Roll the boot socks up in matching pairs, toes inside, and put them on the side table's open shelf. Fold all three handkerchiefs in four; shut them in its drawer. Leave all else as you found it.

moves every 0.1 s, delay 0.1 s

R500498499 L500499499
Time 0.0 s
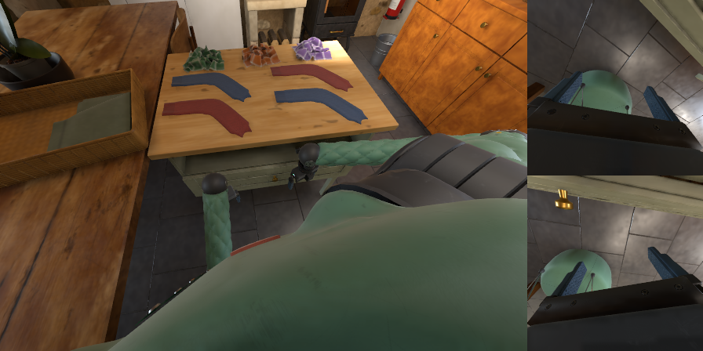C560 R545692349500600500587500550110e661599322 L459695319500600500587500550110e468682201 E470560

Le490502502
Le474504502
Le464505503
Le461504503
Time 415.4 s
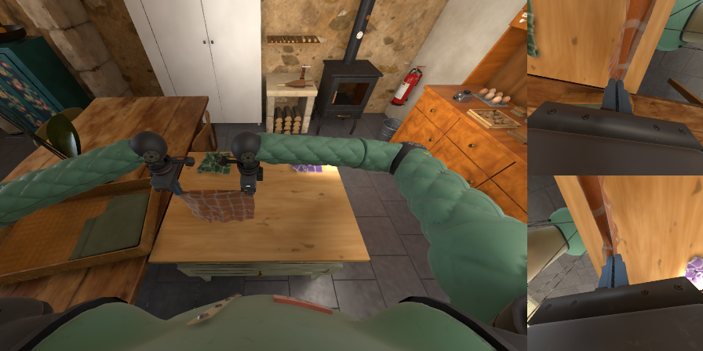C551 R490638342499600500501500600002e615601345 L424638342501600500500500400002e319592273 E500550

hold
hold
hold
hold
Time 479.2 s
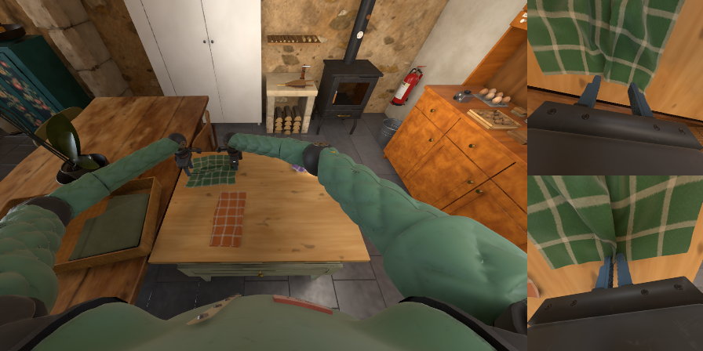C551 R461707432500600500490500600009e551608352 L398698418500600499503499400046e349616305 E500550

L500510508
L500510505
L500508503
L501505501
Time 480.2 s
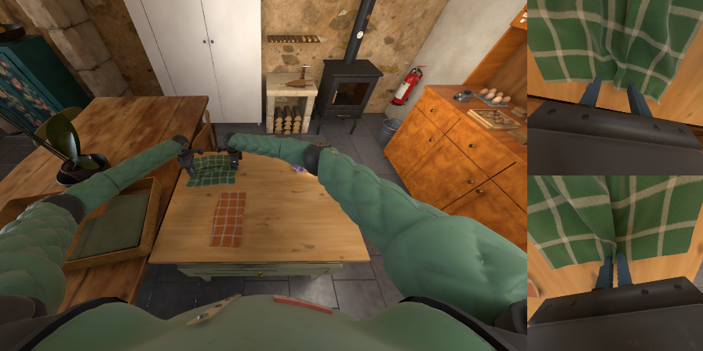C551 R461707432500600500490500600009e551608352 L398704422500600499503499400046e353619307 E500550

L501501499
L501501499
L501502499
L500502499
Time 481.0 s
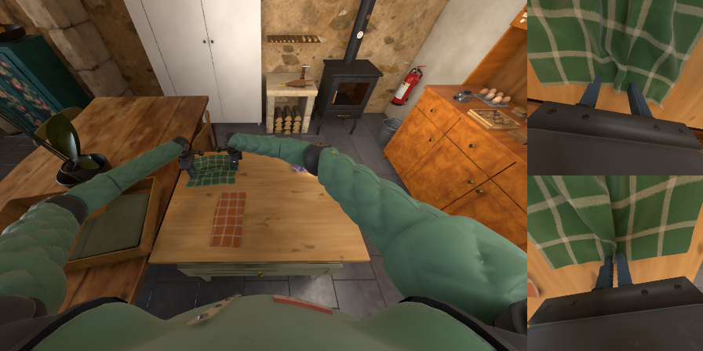C551 R461707432500600500490500600009e551608352 L398707422500600499503499400046e353620307 E500550

R501498498 L501498499
hold
hold
hold
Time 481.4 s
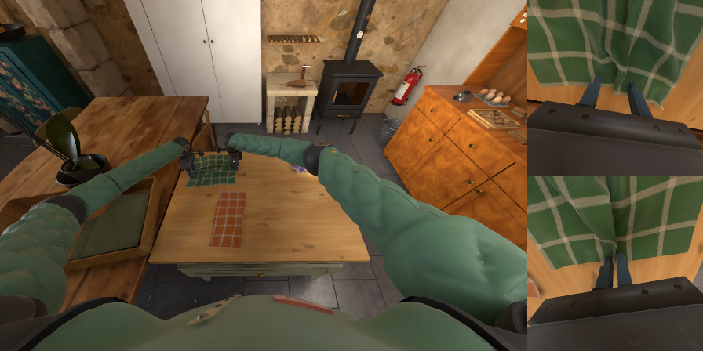C551 R461707432500600500490500600009e551608352 L398707422500600500503500400046e354620307 E500550

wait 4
L500499499
L500500499500500500507
L501500501
L501500503500500500512
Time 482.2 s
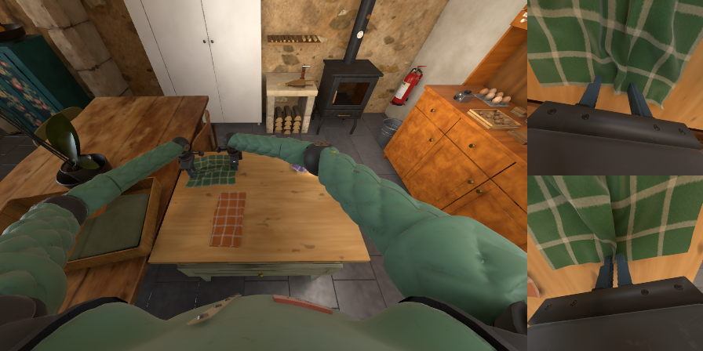C551 R461707431500600500490500600009e551608352 L398707422500600500503500400048e353620307 E500550

L501500503
L501500503500500500508
L501500504
L501500504500500500507
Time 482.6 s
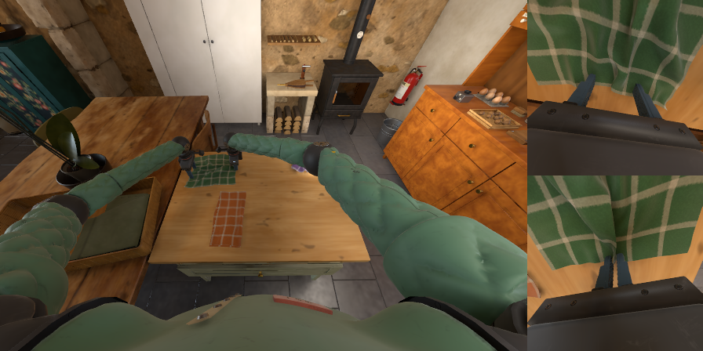C551 R461707432500600500490500600009e551608352 L397707424500600500503500400068e354620308 E500550

L501501503
L501501503500500500507
L501500503
L501500503500500500507
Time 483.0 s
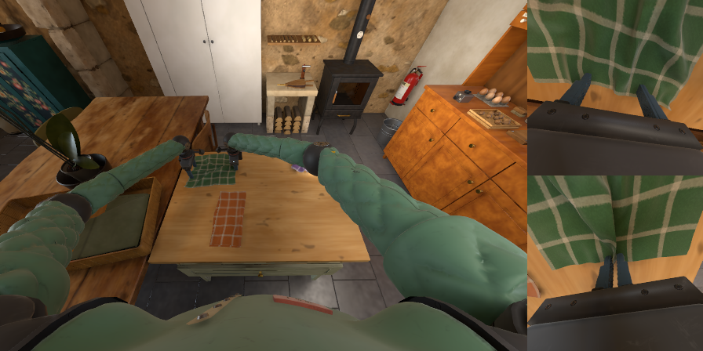C551 R461707432500600500490500600009e551608352 L397707426500600500503500400081e356620309 E500550

L501500504
L501501503500500500508
L501501503
L501500502
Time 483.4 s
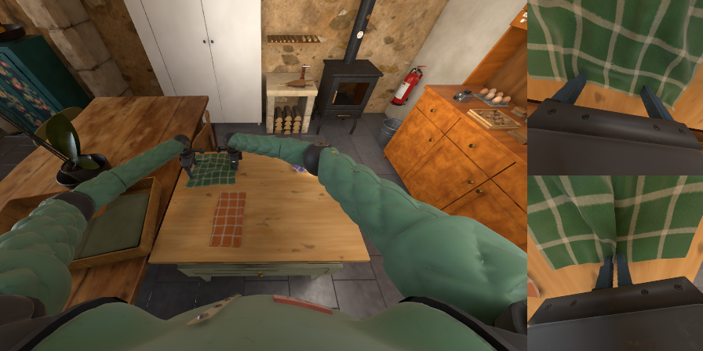C551 R461707432500600500490500600009e551608352 L397707428500600500503500400096e357620311 E500550

hold
hold
hold
L501496499
L501492500500500501490
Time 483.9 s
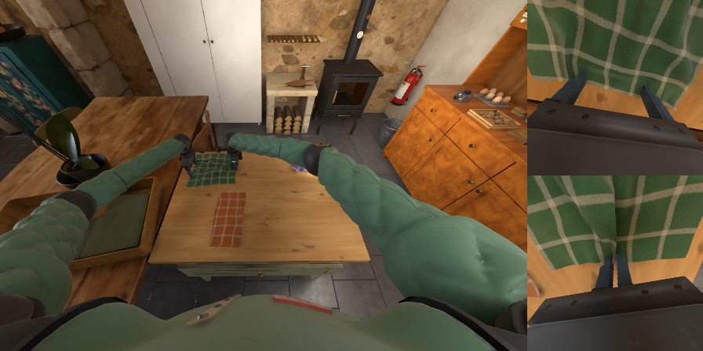C551 R461707432500600500490500600009e551608352 L397707428500600500503500400096e357620311 E500550

L502490503500500500488
L503490506500500500468
L504493509
L504496510
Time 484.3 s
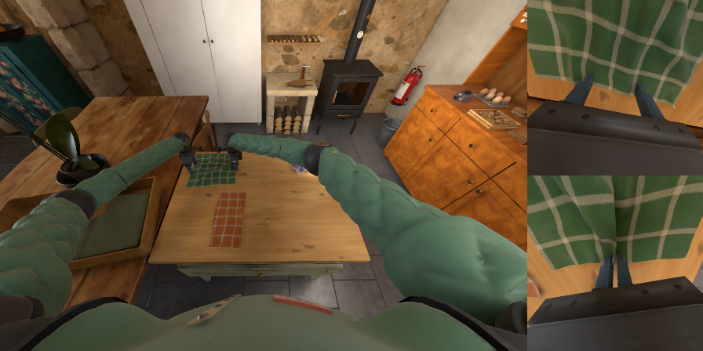C551 R461707431500600500490500600009e551608352 L398704430500600500503500400064e359619313 E500550

L503499506
L501500502
L500502499
L500503499
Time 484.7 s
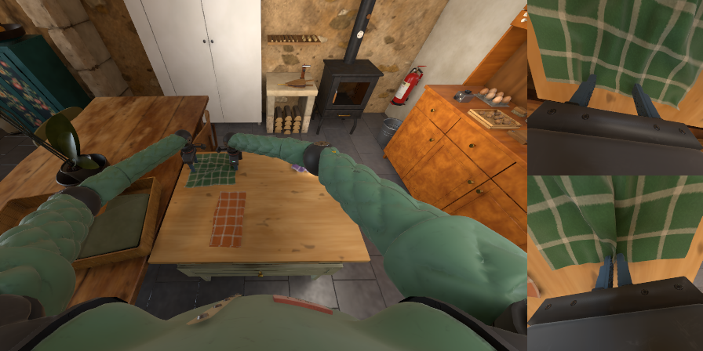C551 R461707431500600500490500600009e551608352 L399705433500600500503500400064e360619314 E500550

L501502499
hold
hold
hold
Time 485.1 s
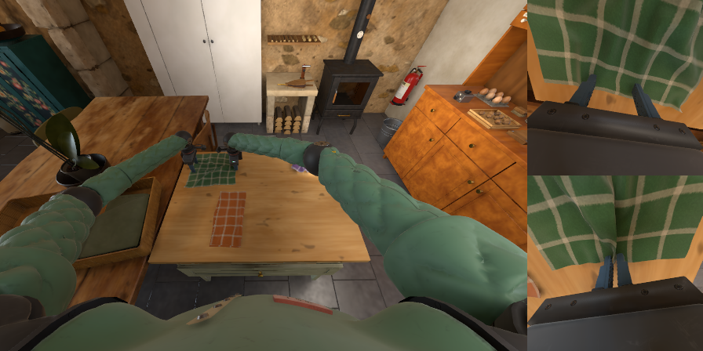C551 R461707431500600500490500600009e551608352 L399706433500600500503500400064e361620314 E500550

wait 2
L501499499
L501500499
L501501498
L501502498
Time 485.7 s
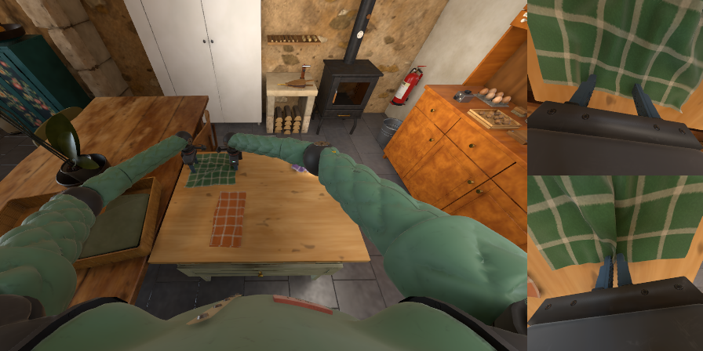C551 R461707431500600500490500600009e551608352 L399707433500600500503500400064e361620315 E500550

L501502499
L501501499
R501498498 L501498499
hold
hold
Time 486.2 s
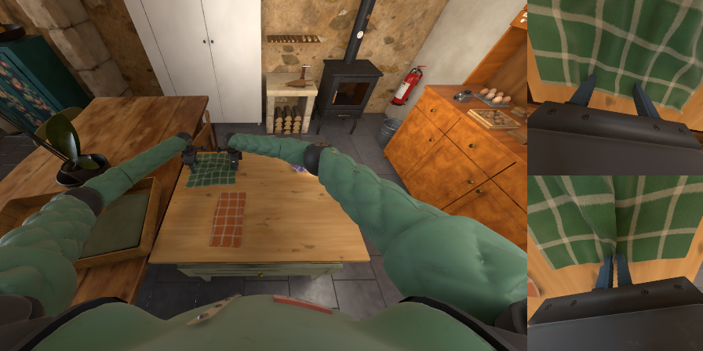C551 R461707431500600500490500600009e551608352 L398707433500600500503500400064e361620315 E500550

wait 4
L501500499
L501500499500500500490
L501500499500500500490
L501501499500500500490
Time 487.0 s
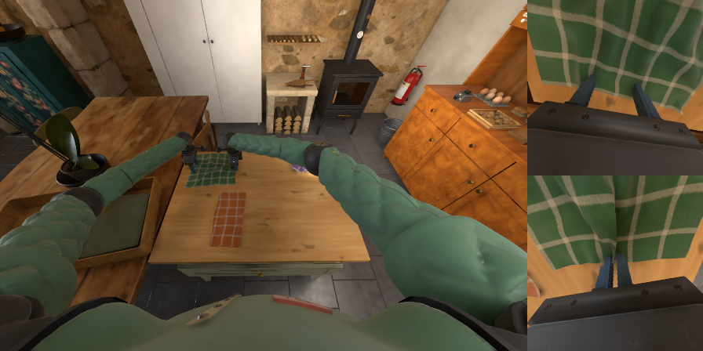C551 R461707431500600500490500600009e551608352 L399707433500600500503500400063e361620315 E500550

hold
L500501499500500500503
hold
L501501498500500500490
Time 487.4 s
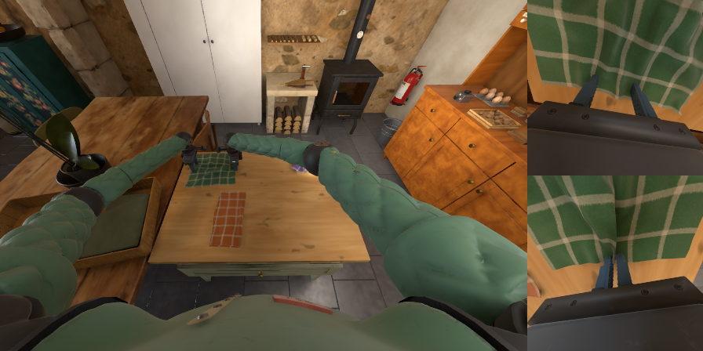C551 R461707431500600500490500600009e551608352 L398708433500600500503500400057e361620315 E500550

L501501498500500500490
L501501499500500500490
L501501499500500500503
L501501498500500500496
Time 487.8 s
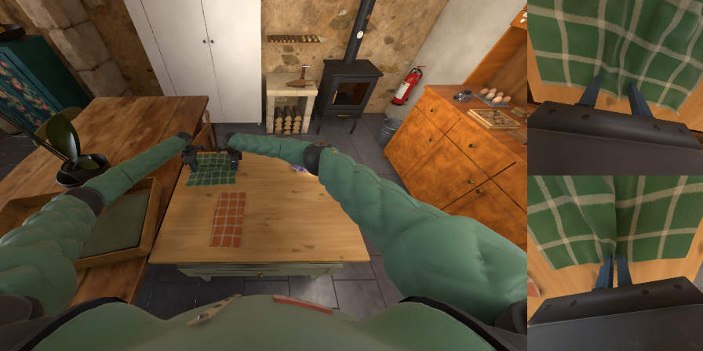C551 R461707431500600500490500600009e551608352 L398707433500600500503500400050e361620315 E500550

hold
hold
hold
L500501499500500500492
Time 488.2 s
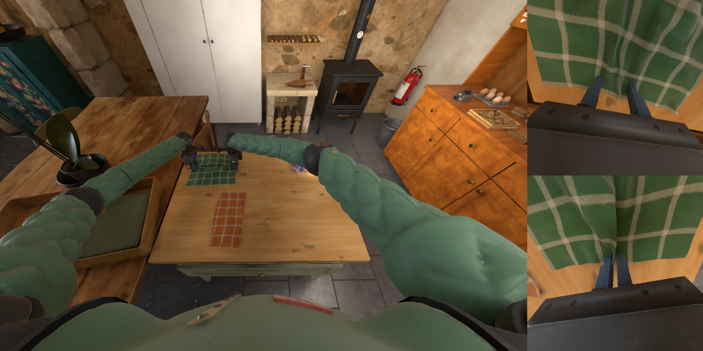C551 R461707431500600500490500600009e551608352 L398707433500600500503500400044e361620315 E500550

hold
hold
hold
L501501498500500500495
hold
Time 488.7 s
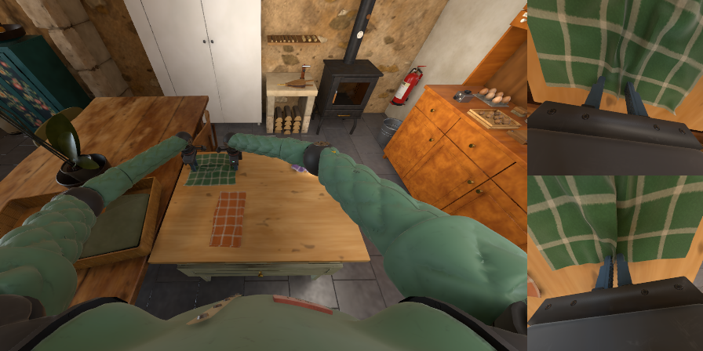C551 R461707431500600500490500600009e551608352 L398707433500600500503500400031e361620315 E500550

hold
hold
L501501499500500500492
hold
hold
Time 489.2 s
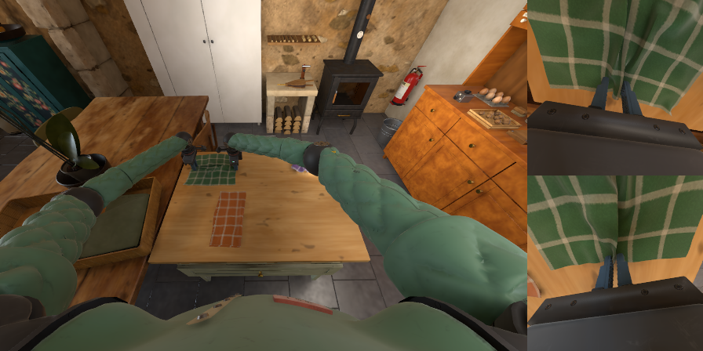C551 R461707431500600500490500600009e551608352 L398707433500600500503500400023e361620315 E500550

hold
L501500498500500500494
L501501498
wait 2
L501501499500500500493
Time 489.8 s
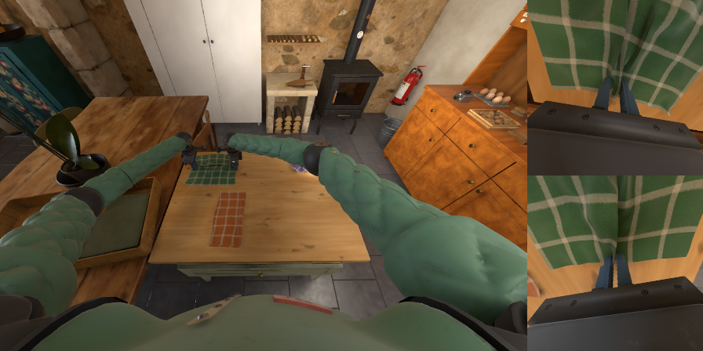C551 R461707431500600500490500600009e551608352 L398707433500600500503500400017e361620315 E500550

hold
hold
hold
L501501498500500500496
hold
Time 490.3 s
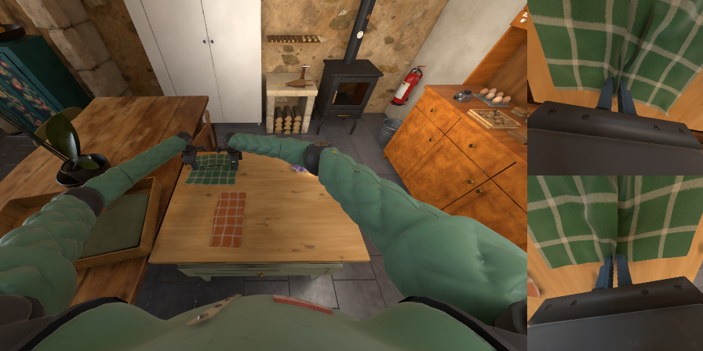C551 R461707431500600500490500600009e551608352 L398707433500600500503500400011e361620315 E500550

L501501498500500500504
hold
L501501498500500500495
hold
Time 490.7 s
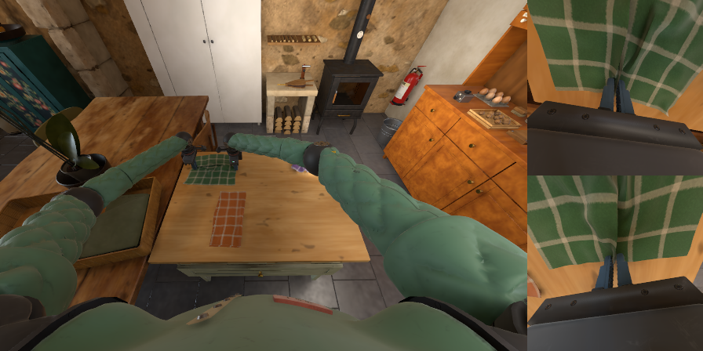C551 R461707431500600500490500600009e551608352 L399707433500600500503500400007e361620315 E500550

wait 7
L500500499
L500500498500500500510
L501500495500500500507
L501500493500499500516
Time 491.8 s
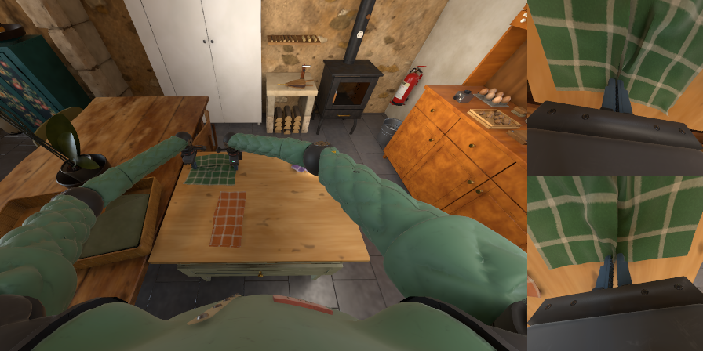C551 R461707431500600500490500600009e551608352 L398707433500600500502500400002e361620314 E500550

L501500493
L500500494500500500519
L500500493
L500500493500500500509
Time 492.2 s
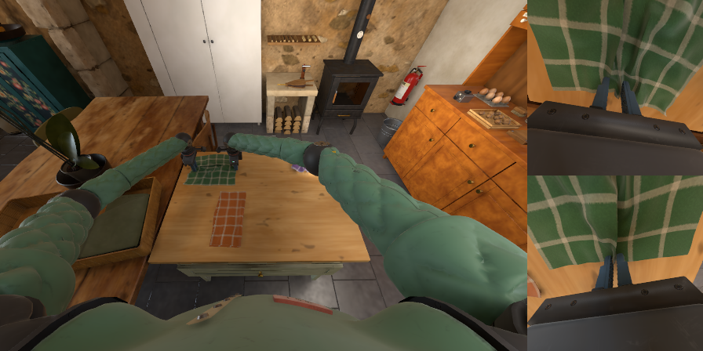C551 R461707431500600500490500600009e551608352 L399707431500600500503500400028e360620313 E500550

L501500493
L501500494500500500509
L501500493
L501500493500500500509
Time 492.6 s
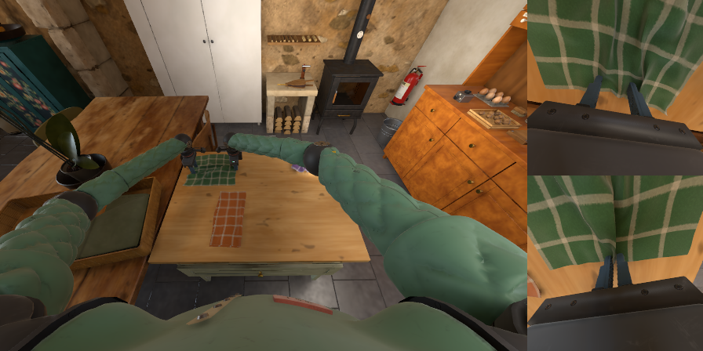C551 R461707431500600500490500600009e551608352 L399707428500600500503500400045e358621311 E500550

L501500493
L500500493500500500510
L500500493
L500500495
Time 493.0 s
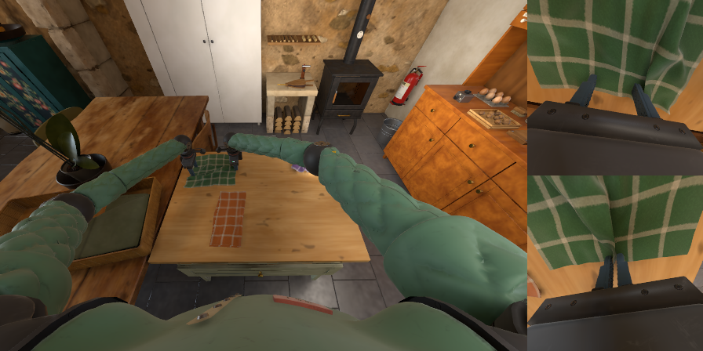C551 R461707431500600500490500600009e551608352 L399707426500600500503500400064e356621309 E500550

hold
hold
L500496498
L500493497
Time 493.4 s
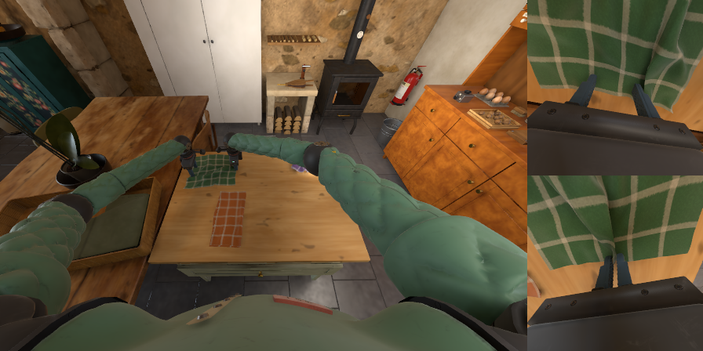C551 R461707431500600500490500600009e551608352 L399707425500600500503500400064e356621309 E500550

L499492496
L498493493
L498496491
L498498492
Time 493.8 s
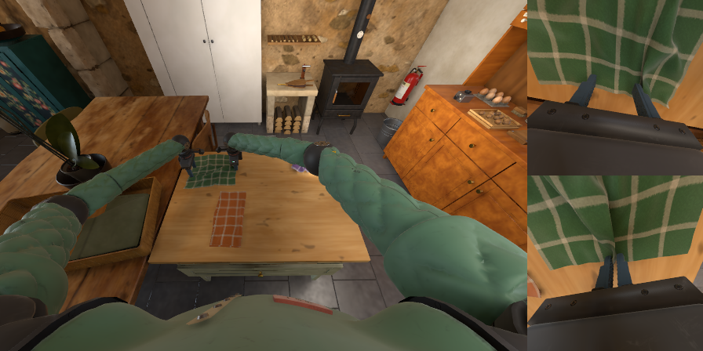C551 R461707431500600500490500600009e551608352 L398705423500600500503500400064e353620306 E500550

L498501495
L500502498
L501501499
hold
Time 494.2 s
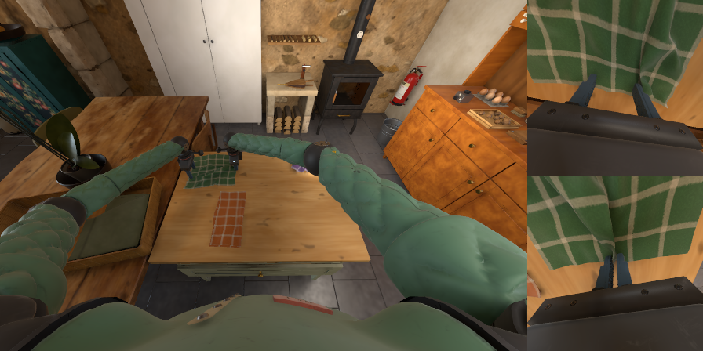C551 R461707431500600500490500600009e551608352 L398706422500600500503500400064e353620306 E500550

hold
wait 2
L501499499
L501499500
L501500500
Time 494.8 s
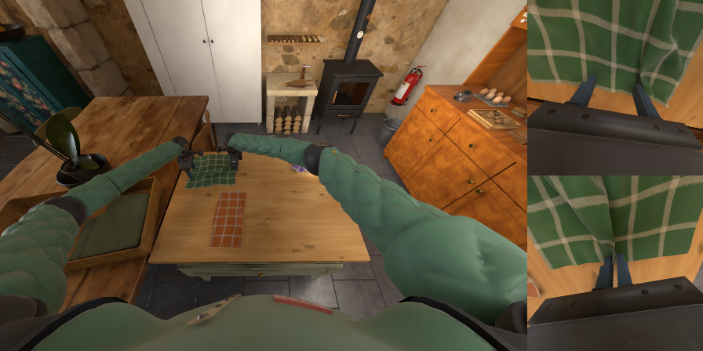C551 R461707431500600500490500600009e551608352 L397707422500600500503500400064e353620306 E500550

L501500500
L501501500
L501501500
L501502499
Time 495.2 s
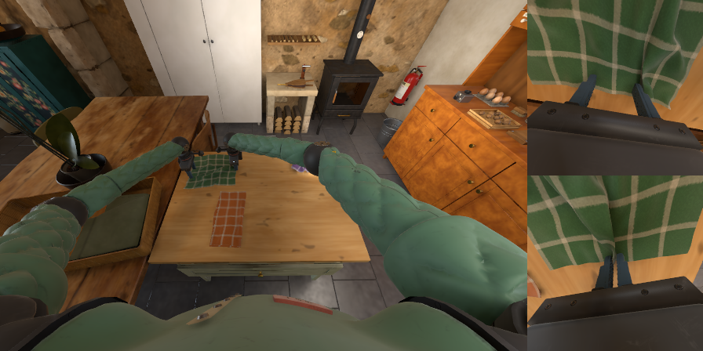C551 R461707431500600500490500600009e551608352 L397707422500600500503500400064e354621306 E500550

R501498498 L501498499
hold
hold
hold
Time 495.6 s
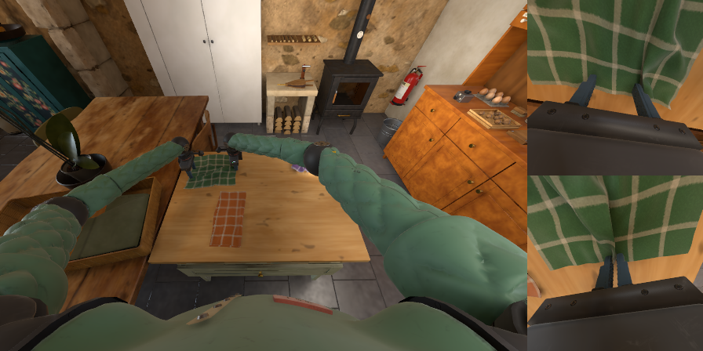C551 R461707431500600500490500600009e551608352 L397707422500600500503500400064e354621306 E500550

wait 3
L501500499
L501500499500500501490
L501501499500500501490
L501501499500500500500
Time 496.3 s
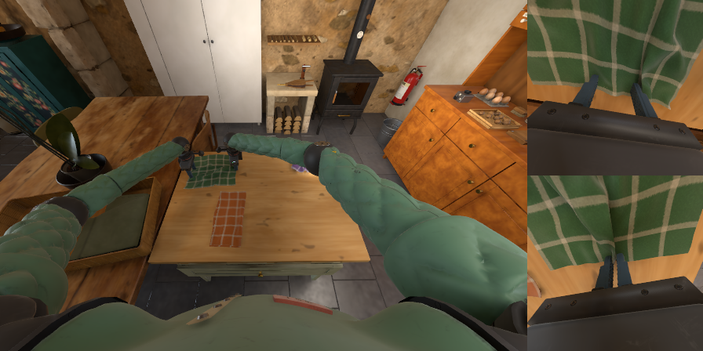C551 R461707431500600500490500600009e551608352 L397707423499600500503500400054e354621307 E500550

L501501499500500500503
L501501499500500500495
L501501499500500500490
L501501499500500500490
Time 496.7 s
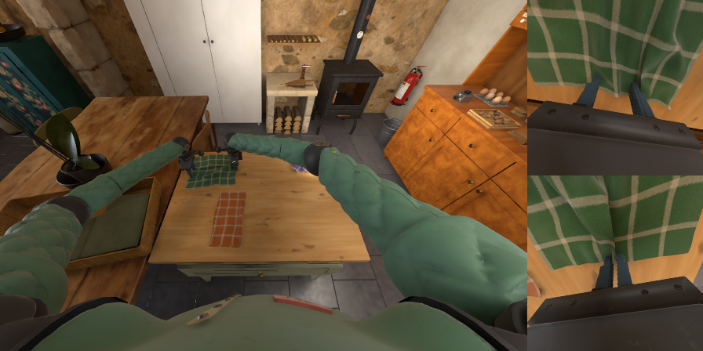C551 R461707431500600500490500600009e551608352 L397707423500600500503500400048e354621307 E500550

L501501498500500500504
hold
hold
hold
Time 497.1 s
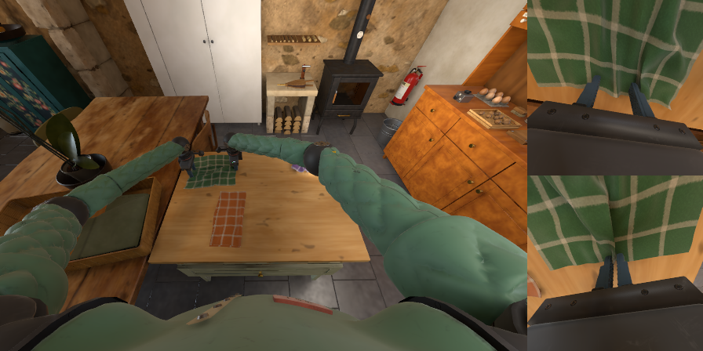C551 R461707431500600500490500600009e551608352 L397707423500600500503500400051e354621307 E500550

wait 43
L501502499500500500490
L501501499500500500490
L501501498500500500490
L501501498500500500503
L501501498500500500496
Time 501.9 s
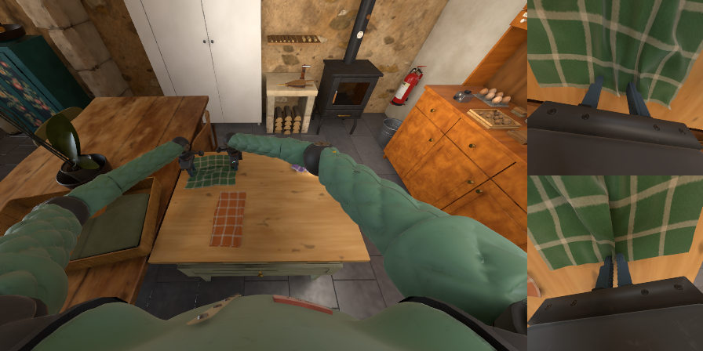C551 R461707431500600500490500600009e551608352 L397707423500600500503500400044e354621307 E500550

hold
hold
hold
L501501499500500500492
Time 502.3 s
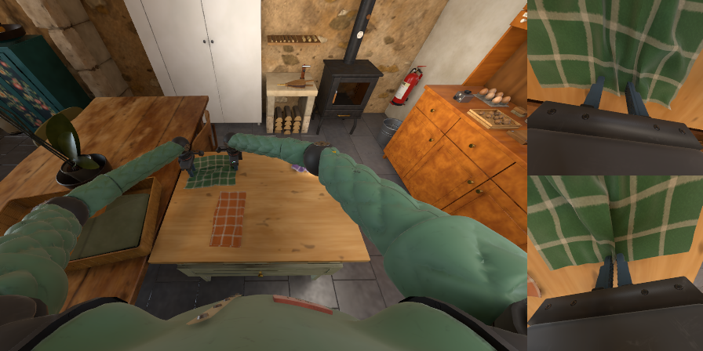C551 R461707431500600500490500600009e551608352 L397707423500600500503500400038e354621307 E500550

hold
hold
hold
L501502499500500500494
hold
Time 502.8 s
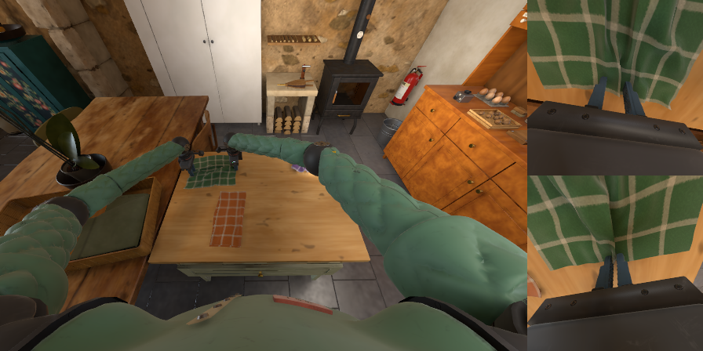C551 R461707431500600500490500600009e551608352 L397707423500600500503500400024e354621307 E500550

L501501498
hold
L501501498500500500493
hold
hold
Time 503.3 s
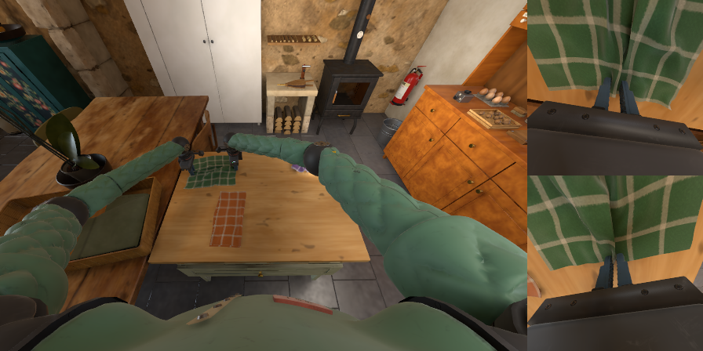C551 R461707431500600500490500600009e551608352 L397707423500600500503500400017e354621307 E500550

hold
L501501499500500500494
hold
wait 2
L501502498500500500496
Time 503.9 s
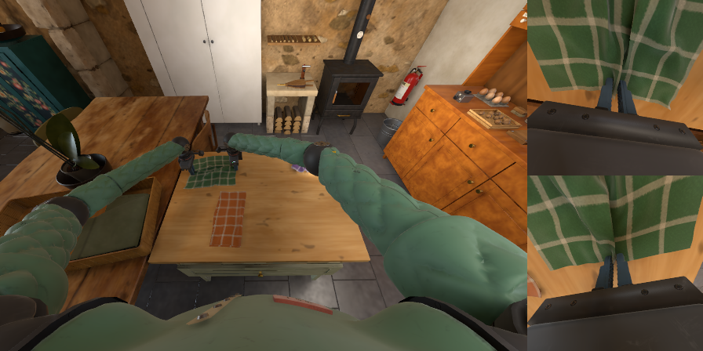C551 R461707431500600500490500600009e551608352 L397707423500600500503500400011e354621307 E500550

hold
L501501499500500500503
hold
L501501499500500500495
hold
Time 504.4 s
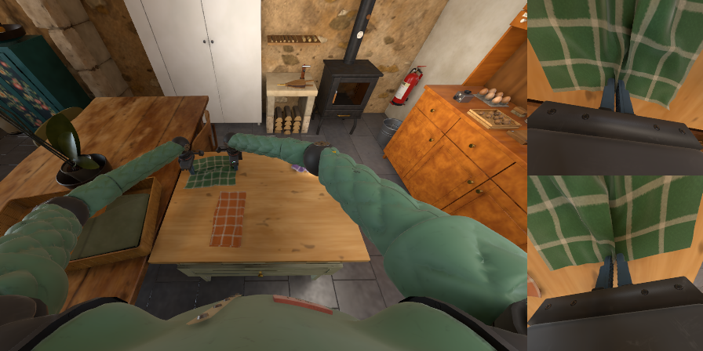C551 R461707431500600500490500600009e551608352 L397707423500600500503500400006e354621307 E500550

L501501498
hold
hold
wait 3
R501494498 L501497498500499500500
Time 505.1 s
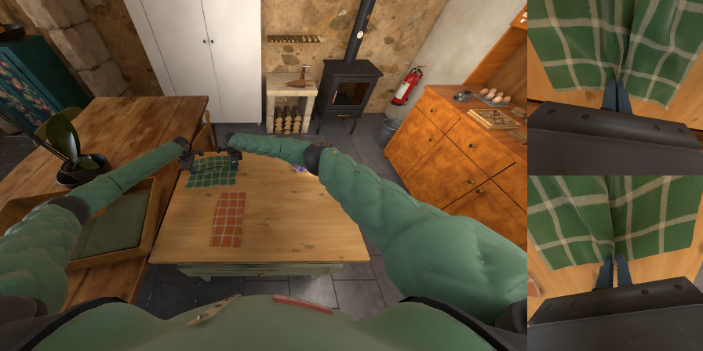C551 R461707431500600500490500600009e551608352 L397707423500600500503500400002e354621307 E500550

R502489498500499500500 L500492497500498500500
R503481497 L500482497500496500500
R503473495500498500500 L500472495500495500500
R504467493 L502465493500495500500
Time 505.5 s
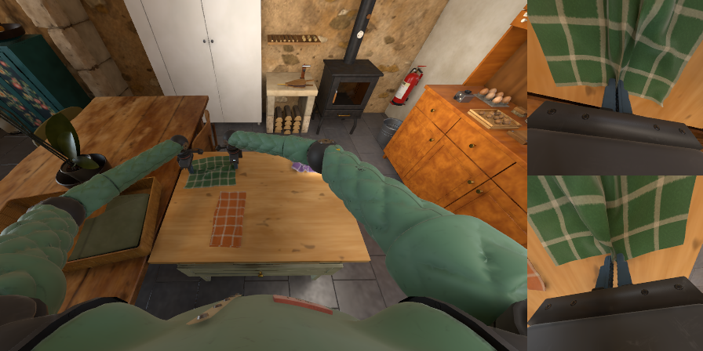C551 R461700430500600500488500599009e556604353 L397701421500600500508500400002e351619305 E500550

R506464491500499500500e508486506 L504463491500496500500
R507462490500499500500e511484506 L505462490500497500500
R507463488500499500500e511486505 L506463489499498500500
R508465487e512488504 L506464488
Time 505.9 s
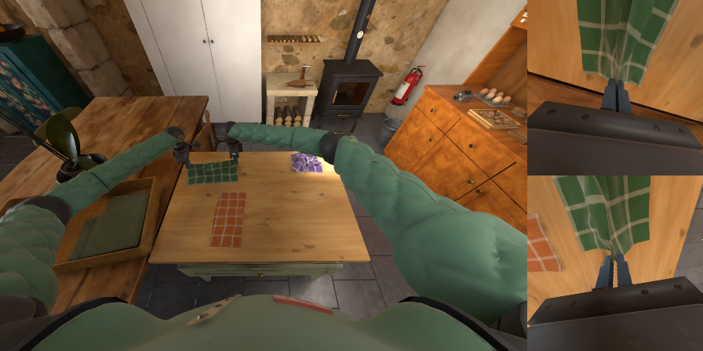C551 R464685426500600500487500599009e566597357 L399686418500600500513500401002e346614303 E500550

R510465486500501500500 L507464488
R511470482499503500500 L511470488500502500500
R512476478499505501500 L514476488500505500500
R515483475500507500500 L518483490500507500500
